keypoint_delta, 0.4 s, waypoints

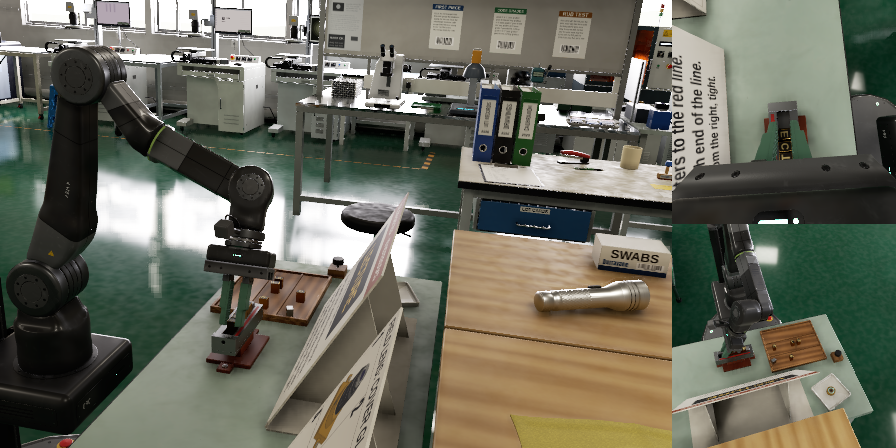R -148 497 956, -8 91 -41, -98 0 20, 16. Camera 577, 2 32 95, 100 -6 0

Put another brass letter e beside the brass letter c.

R501501504509500498489499502
